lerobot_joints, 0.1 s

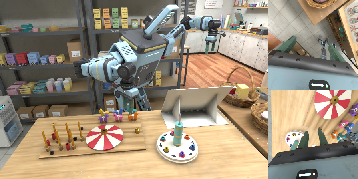R joints -21 95 52 103 -85 97 111, 404 -522 249, 0 -1 -100, -100 6 0, 32. L joints 8 124 26 102 123 -90 24, 422 418 380, 0 0 -100, 0 -100 0, 110. Torso joints 437. Base. Camera 966 -1044 727, -63 64 -44, 72 69 -2
{"right_j1.pos": -20.6, "right_j2.pos": 95.1, "right_j3.pos": 52.0, "right_j4.pos": 103.2, "right_j5.pos": -85.3, "right_j6.pos": 97.3, "right_j7.pos": 110.9, "right_grip.pos": 29, "left_j1.pos": 8.1, "left_j2.pos": 123.6, "left_j3.pos": 25.5, "left_j4.pos": 102.4, "left_j5.pos": 123.3, "left_j6.pos": -89.7, "left_j7.pos": 24.3, "left_grip.pos": 100, "t1.pos": 436.8, "forward.pos": 0.0, "left.pos": 0.0, "turn_left.pos": 0.0}

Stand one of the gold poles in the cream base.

{"right_j1.pos": -17.0, "right_j2.pos": 84.8, "right_j3.pos": 53.3, "right_j4.pos": 104.0, "right_j5.pos": -88.0, "right_j6.pos": 103.0, "right_j7.pos": 111.0, "right_grip.pos": 29, "left_j1.pos": 8.1, "left_j2.pos": 123.7, "left_j3.pos": 25.5, "left_j4.pos": 102.4, "left_j5.pos": 123.2, "left_j6.pos": -89.7, "left_j7.pos": 24.3, "left_grip.pos": 100, "t1.pos": 436.8, "forward.pos": -0.1, "left.pos": 0.0, "turn_left.pos": 0.0}
